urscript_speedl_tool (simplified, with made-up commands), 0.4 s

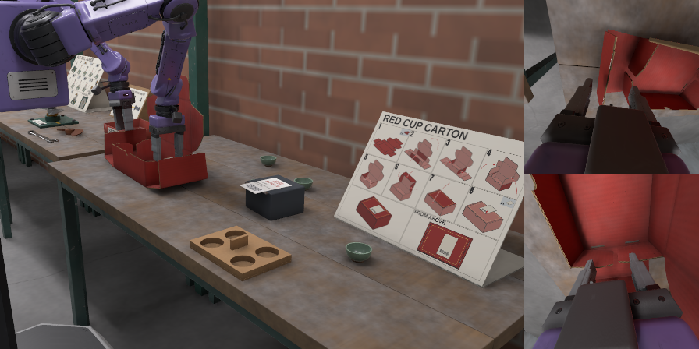R -276 420 1471, -2 100 -1, 77 2 64, 62. L -471 392 1728, 11 98 -14, 61 -17 -77, 68. Base. Camera 509, 1 31 95, 100 -2 0

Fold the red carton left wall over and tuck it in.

right: speedl(in_tool([0.000, 0.000, 0.000, 0.00, 0.00, 0.00]), a=5)
right: rq_move(85)
left: speedl(in_tool([-0.001, -0.019, 0.144, -0.70, 0.01, 0.00]), a=5)
left: rq_move(72)
set_base([0.000, 0.000, 0.000])
